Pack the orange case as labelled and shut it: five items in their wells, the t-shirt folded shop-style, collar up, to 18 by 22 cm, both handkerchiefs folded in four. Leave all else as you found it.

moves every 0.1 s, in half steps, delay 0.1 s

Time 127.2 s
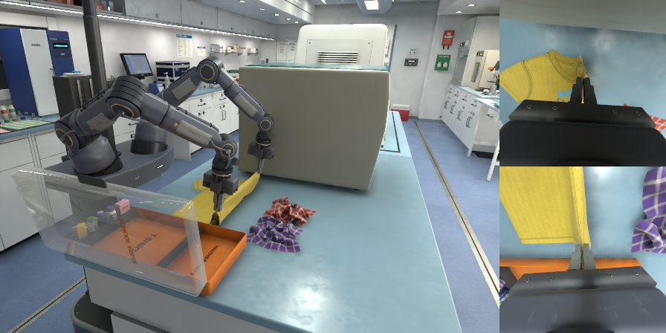C520 R476625491487599505592514463003e420529467 L513625582487599505592514463003e462516582

R531530486502500506500 L531530486504500506500
R533530488501500508500 L531530488503500508500
R531530488503500508500 L531530488503500508500
R525528490503500508500 L527526490504500506500
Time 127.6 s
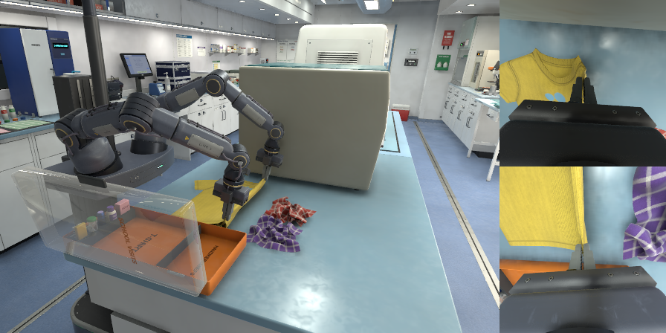C520 R484633488480598508591522463003e426540471 L521632578480598508590522463003e468530580

R521524489504500506500 L521522491504500506500
R514516493502500504500 L514516493502500504500
R510510497500500504500 L510512495500500504500
R504504498 L504504498500500502500
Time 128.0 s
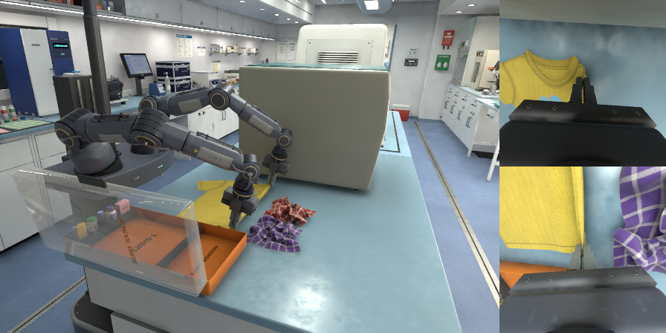C520 R488637486476597510590526464003e430549475 L525636577477597510590525463003e471541580

hold
hold
hold
L498498500
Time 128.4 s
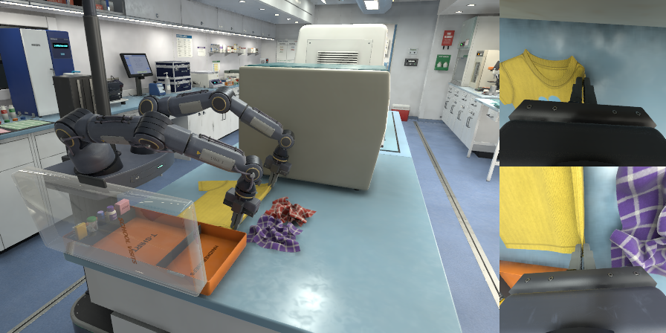C520 R489637486476597509589526464003e430550475 L526637576476597510589526463003e471541580

hold
R498498500500500500510 L498498500500500500510
R502496498500500496509 L500496498498500496509
R506494498499502492523 L504494496499500492523
R510492495497502488500 L510492495497500490500
R514492493495500488530 L514492493495500488523
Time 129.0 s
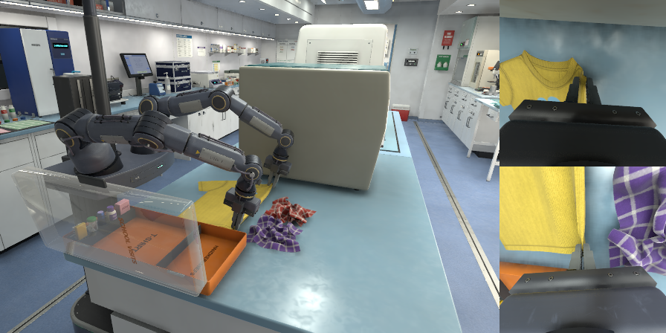C520 R490637486479597509590522463012e429547474 L527636576480598509590522463012e471539580

R514492493495500488500 L514492493495500488500
R514488495495500488509 L514490493495500488512
R512484495495500488500e493488491 L512486493495500488500
R510480497495500486500 L510480495495500488500
